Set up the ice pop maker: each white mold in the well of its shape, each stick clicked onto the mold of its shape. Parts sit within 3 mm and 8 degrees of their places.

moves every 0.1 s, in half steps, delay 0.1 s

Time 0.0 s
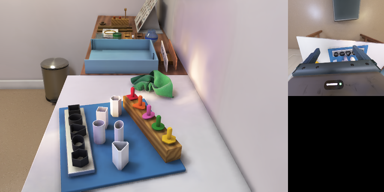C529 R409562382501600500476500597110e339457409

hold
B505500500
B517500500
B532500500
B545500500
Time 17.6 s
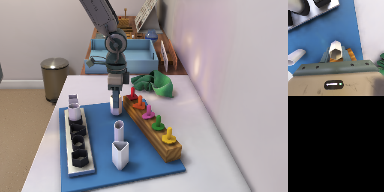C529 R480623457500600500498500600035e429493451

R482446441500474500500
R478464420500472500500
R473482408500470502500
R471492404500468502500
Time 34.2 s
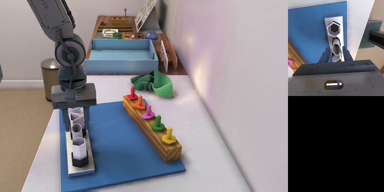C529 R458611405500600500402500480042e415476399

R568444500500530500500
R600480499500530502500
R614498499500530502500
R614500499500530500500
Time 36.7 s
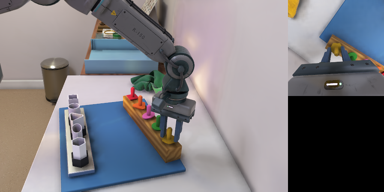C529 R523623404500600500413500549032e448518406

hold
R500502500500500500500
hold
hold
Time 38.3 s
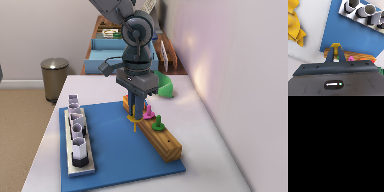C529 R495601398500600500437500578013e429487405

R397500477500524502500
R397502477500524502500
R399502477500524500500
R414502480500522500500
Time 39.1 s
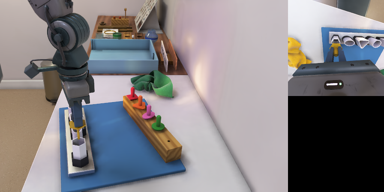C529 R461602390500600501461499592013e411472404

hold
R500522498
R500544496
R500552496
R500546500
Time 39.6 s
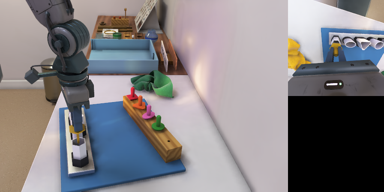C529 R461608390500600501461499592013e416476402

R500534502
R500524500
R500520498
R500520500
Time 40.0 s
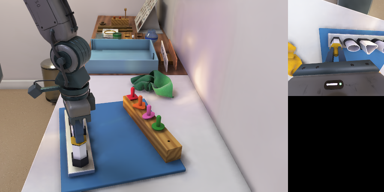C529 R461615390500600501461499592013e420480401

R500522500
R500528500
hold
R500528498
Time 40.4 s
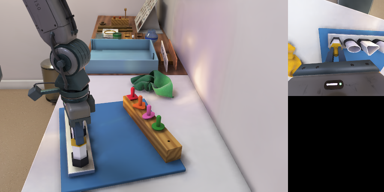C529 R461615390500600500461500592013e421480401

hold
hold
R500512498
R500498498
R500496498
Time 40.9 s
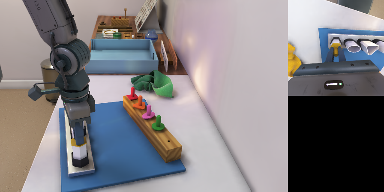C529 R461615390500600501461499592013e420480401

hold
hold
R500500500
R500504500498500500519
hold
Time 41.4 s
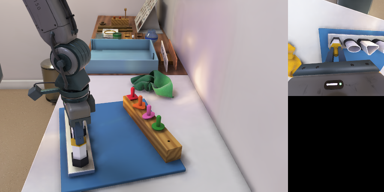C529 R461615390500600501461499592015e420480401

hold
hold
R500496498
R500472498
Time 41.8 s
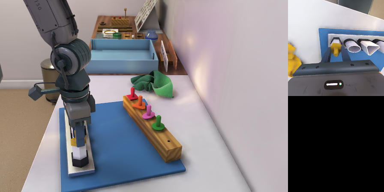C529 R461615390500600500461500592032e420480401

R500442500500502500500
R502416502500504500500
R513408507500504500500
R542432522500504500500
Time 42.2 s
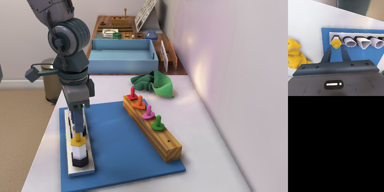C529 R462599390500600500463500593032e410471405

R572466537500504500500
R591490548
R593498550500504500500
R593500550500504500500
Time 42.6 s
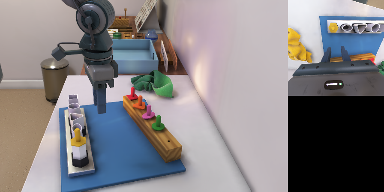C529 R477594398500600500465500594032e414473409

R595502551500504500500
R595502551500504500500
R593502550500504500500
R593500550500504498500
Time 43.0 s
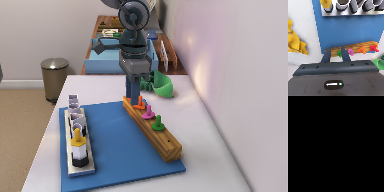C529 R500594411499600500468500595032e429485415

R589508548500504498500
R568540538500504498500
R544572524500504500500
R523578510
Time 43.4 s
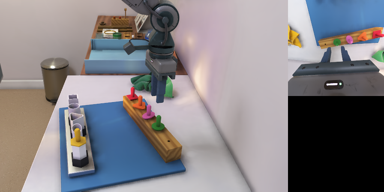C529 R514600419499600500471500596032e437495419

R508566503502502498500
R500538502
hold
hold
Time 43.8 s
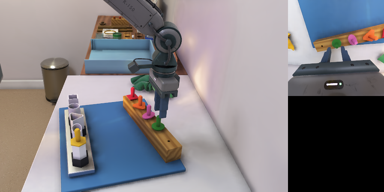C529 R516611419500600501472499596032e443504420

hold
R500522500
R500546502
R500556502
R500550500
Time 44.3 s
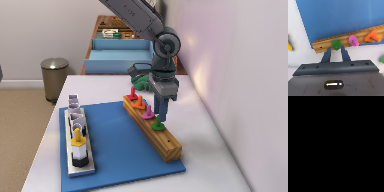C529 R516618420500600501472499596032e445509420

R498528500
R500510500
hold
R498500500500500500468
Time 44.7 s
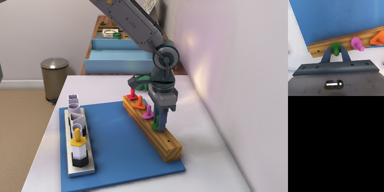C529 R516623420500600501472499596032e446511420

hold
hold
hold
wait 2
R502472500
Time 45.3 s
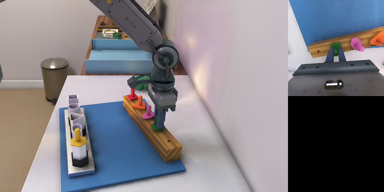C529 R516623420500600501472499596013e446511420

R502442500500498500500
R500416500500494500500
R494406501500494500500
R469416507500494500500
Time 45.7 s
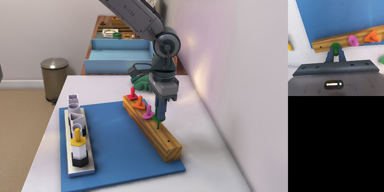C529 R516609420500600501470499595013e441501420

R437436514500492500500
R415460520498492502500
R406480521498494502500
R402492521500494502500
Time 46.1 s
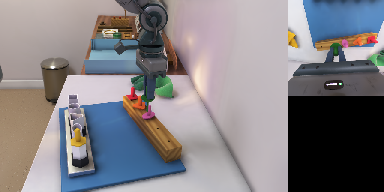C529 R502597423500600500465500594013e429486421

R400494521502494500500
R400496523500494500500
R400500525500492502500
R400502523500492502500
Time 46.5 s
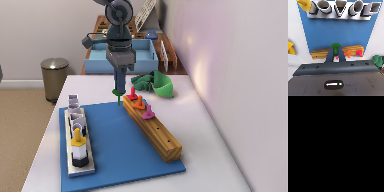C529 R480596428501600500460500592013e417475423

R402502521500494500500
R402504521500494500500
R404510523500492502500
R421520517500494502500
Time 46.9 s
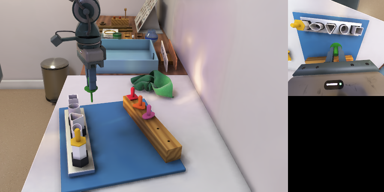C529 R459597433501600500455500590013e406468425

R445524513500496502500
R472516507
hold
R500500500500500500500
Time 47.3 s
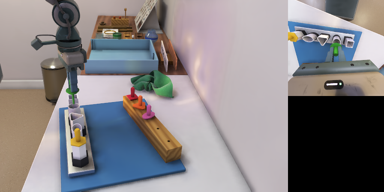C529 R449601436500600500453500588013e405467426

R500500500
R500504500
R500522500
R500542502
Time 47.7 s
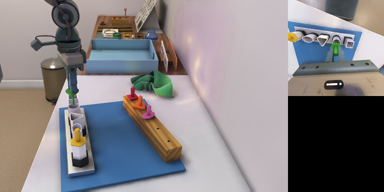C529 R448603436500600500453500588013e406468426

R502550502500502500500
R500548500
R500536498
R500524500
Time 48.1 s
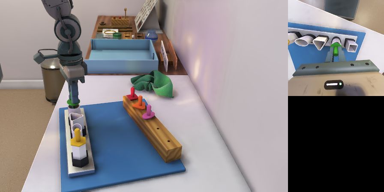C529 R449612436499600500454500589013e414473428

R500518500
R500518500
R500520500
R500526498
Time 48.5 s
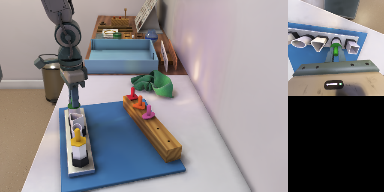C529 R449615436500600500454500589013e417475429

R500526498
hold
hold
R500510498
R500498498
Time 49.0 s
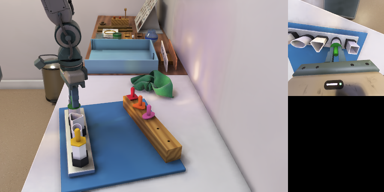C529 R449615436500600500454500589013e417475429

R500496498
hold
hold
R500500498
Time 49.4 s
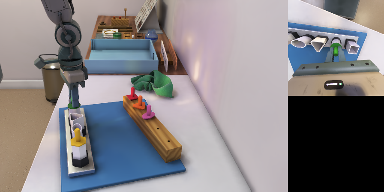C529 R449615436500600501454499589013e417475428

R500504498500500500519
hold
hold
hold
R498496502
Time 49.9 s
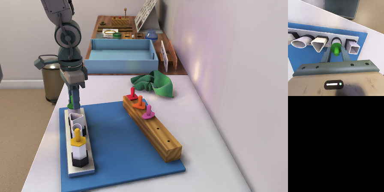C529 R449615436500600501454499589032e417475428

R500470500
R502438500500498500500
R504410502
R515404509500498500500
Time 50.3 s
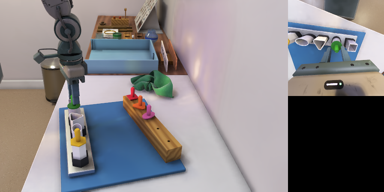C529 R449606436500600501453499588032e407468426

R545434530
R577472549498498500500
R594496562
R594502562500498500500
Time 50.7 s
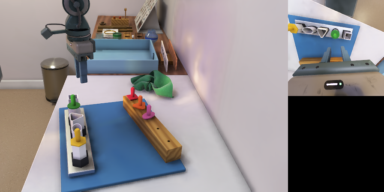C529 R461594443500600500452500588032e408469430

R592502562
R594500562500498500500
R594500562500496500500
R590506558
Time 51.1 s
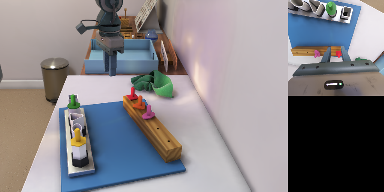C529 R478594455499600500451500587032e417476434

R573536545502498498500
R551566533
R528578517500498498500
R509570505
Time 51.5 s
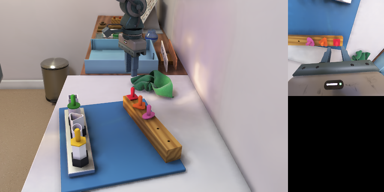C529 R495604466499600500449499586032e432492441

R500542502
hold
hold
hold
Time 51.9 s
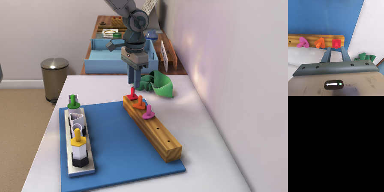C529 R496611467500600500449500586032e434495442

R498522498
R498546500
R500554500
R500548500
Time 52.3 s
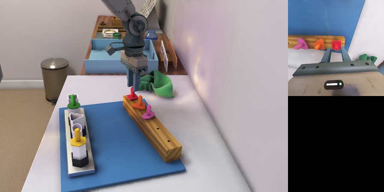C529 R495617467500600500449500586032e436499443

R498530500
hold
hold
R500498500500500500468
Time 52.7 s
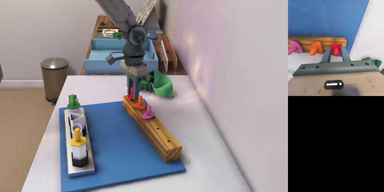C529 R495623467500600500449500586032e438501444

hold
R500500500
hold
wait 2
R500470500
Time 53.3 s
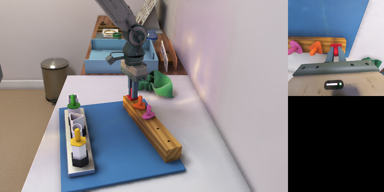C529 R495623467500600500449500586013e438501444

R500438500500502500500
R500412498500506500500
R492406497500508500500
R459428486500508500500
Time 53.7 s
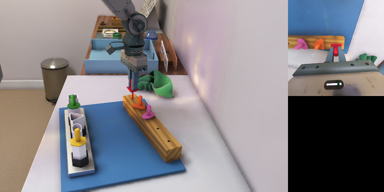C529 R495608466500600500451500587013e431491442

R421460475500506502500
R403482469500506502500
R399492469500508500500
R399498469500508500500
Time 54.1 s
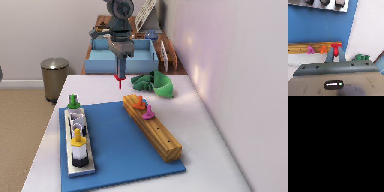C529 R481600462500600500455500589013e422481439

R399500467500506502500
R399500467500506502500
R401500469500508500500
R415502474498506500500
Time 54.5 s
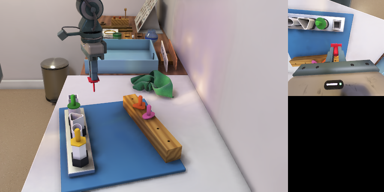C529 R456600454500600501461499592013e407469435

R436506478498504502500
R465506487
hold
hold
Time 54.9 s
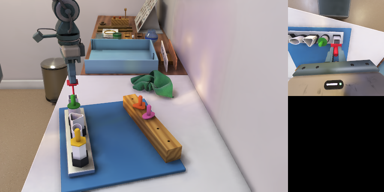C529 R444601451500600500463500593013e403467434

R500500502
R500502500
R500522500
R500542502
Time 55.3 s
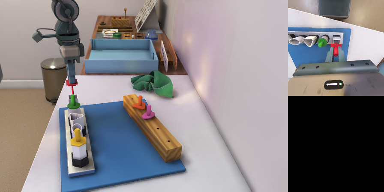C529 R444602451500600500463500593013e404468435

R500550502
R498548500
R498536500
R500524500
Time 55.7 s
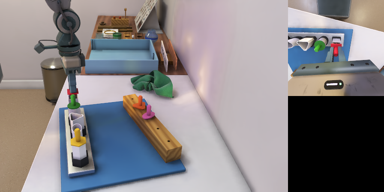C529 R444612451500600500463500593013e412474438

R500518500
R500518500
R500522500
R502528498
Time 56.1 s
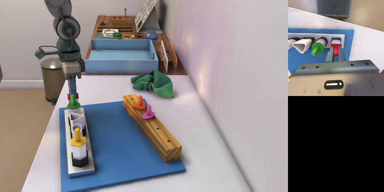C529 R444615451500600500463500593013e414475439

R502530498
hold
hold
R500510498
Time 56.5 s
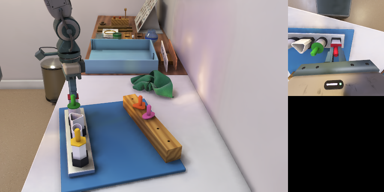C529 R444615451500600501463500593014e415475439

R500498498
R500494498
hold
hold
